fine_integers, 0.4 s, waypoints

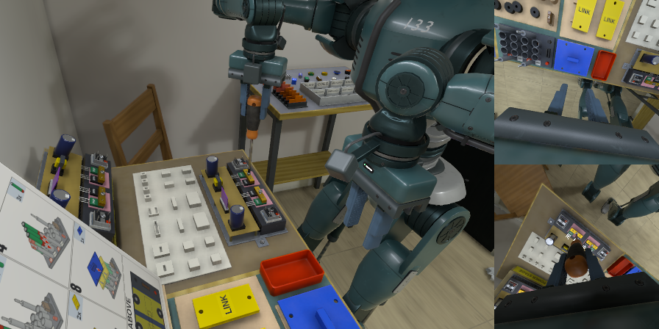R 344 -97 223, 1 0 -100, -78 63 0, 32. L 328 275 216, 0 0 -100, 1 -100 0, 34. Base. Camera 609 520 534, -32 -76 -56, -94 35 6
34385,-9705,22332,-13481,28320,-24,3228,32830,27472,21632,-31400,-80,-3,3446,0,0,0

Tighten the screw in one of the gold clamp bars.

34439,-9643,22038,-25,31301,-133,1981,32899,27407,21562,-31403,-84,45,3446,-13,-7,0
